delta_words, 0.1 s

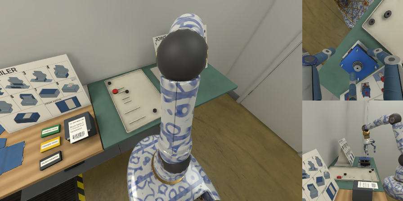R 182 458 467, 11 98 -17, -60 20 78, 86, tips 0 -56 147, 43 25 147, -41 24 146. Base. Camera 613, 0 80 60, 100 0 0

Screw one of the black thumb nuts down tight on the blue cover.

R left 16 up 1 near 15 tipaway 2 ccw 6 tipleft 1 close 19t500508500i489494500m510494500
